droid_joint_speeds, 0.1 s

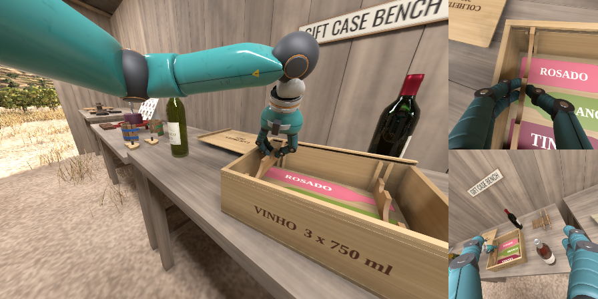R joints 32 89 58 136 -76 97 -17, 290 -305 510, 87 24 -43, 4 -91 -42, 126, tips 0 -75 146, 12 74 147, -12 74 147. L joints 67 52 -54 103 -132 95 -19, 550 236 102, 41 24 -88, 26 -96 -14, 3, tips 0 11 146, 12 -9 146, -12 -10 146. Torso joints 481. Base. Head 44 21. Camera 175 65 256, 67 65 -35, 70 -72 0

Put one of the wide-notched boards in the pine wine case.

[0.00, 0.00, 0.01, 0.00, 0.00, 0.00, 0.00, 0.00, 0.000, 0.000, 0.000, 0.000, 0.000, 0.000, 0.000, 0.000, 0.000, 0.16, -0.27, -0.23, -0.28, -0.13, 0.33, 0.10, 1.00, 0.000, 0.000, 0.000, 0.000, -0.013, 0.002, 0.000, 0.000, 0.000, 0.000, 0.000, 0.000, 0.00, 0.00, 0.00]
